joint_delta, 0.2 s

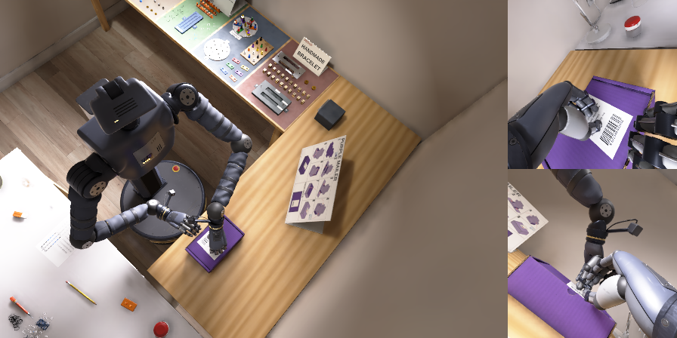R joints 6 35 -77 104 -96 -68 109, 394 -63 104, 88 13 -46, 43 18 88, 18, tips 15 30 124, 21 63 125, 4 63 125, -13 64 121, -28 66 110. L joints 50 18 -79 93 33 -55 41, 493 -70 89, -5 -9 -99, -79 62 -1, 14, tips 15 -31 124, 21 -62 125, 4 -59 124, -13 -64 122, -28 -64 109. Torso joints 761. Base. Camera 659 -224 1683, -15 33 -93, 76 65 10

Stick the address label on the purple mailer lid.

R502500502498503503501499t500500500i500500500m500500500r500500500l500500500 L498499498487506507494507t499500500i500500500m499485505r501500501l500500500 B500500500
